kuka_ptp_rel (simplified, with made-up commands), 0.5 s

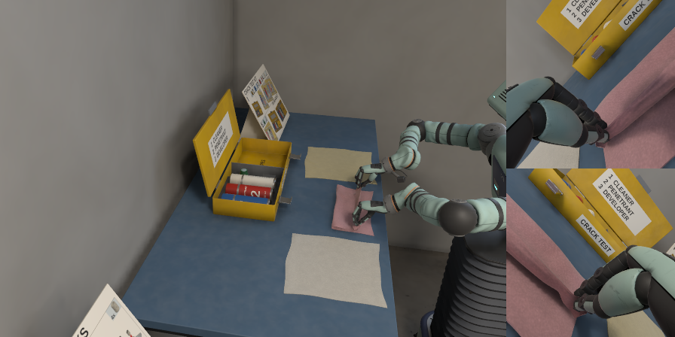R joints 75 54 -63 122 52 -102 115, 572 -111 33, 36 0 -93, 93 1 36, 0, tips 12 33 105, 18 41 105, 3 39 105. L joints 103 61 -97 122 51 -86 131, 578 128 32, 37 0 -93, -93 0 -37, 0, tips 14 -32 106, 18 -42 105, 4 -39 104. Torso joints 156. Base. Camera 696 1449 946, 16 -86 -49, -98 -19 2

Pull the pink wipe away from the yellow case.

R: PTP_REL {A1 -1.81, A2 -0.52, A3 -1.00, A4 1.10, A5 -3.00, A6 -0.77, A7 1.46}
L: PTP_REL {A1 -1.03, A2 -0.70, A3 -1.43, A4 1.24, A5 -2.25, A6 -2.13, A7 3.02}
L: GRIP(0.2)
